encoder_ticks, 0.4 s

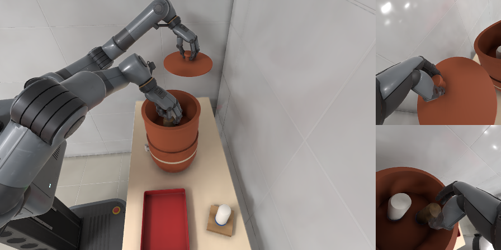R joints 136 17 -105 91 107 -82 128, 519 132 349, 1 1 -100, 79 -62 0, 52, tips 17 12 124, 27 81 125, 6 81 125, -13 40 67. L joints 58 67 -13 71 88 -88 -24, 656 426 428, 8 -6 -100, -81 58 -9, 19, tips 16 -29 123, 25 -65 124, 6 -64 124, -14 -58 121. Torso joints 552. Camera 470 -431 908, 15 66 -74, 98 -20 2
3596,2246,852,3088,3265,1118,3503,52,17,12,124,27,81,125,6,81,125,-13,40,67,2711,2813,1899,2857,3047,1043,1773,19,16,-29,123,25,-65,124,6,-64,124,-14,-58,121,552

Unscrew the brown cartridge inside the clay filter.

3452,2121,965,2838,3304,830,3775,52,17,12,124,27,82,125,6,81,125,-13,41,67,2709,2816,1902,2863,3049,1041,1777,4,21,-65,107,23,-40,115,6,-46,114,-14,-58,121,552
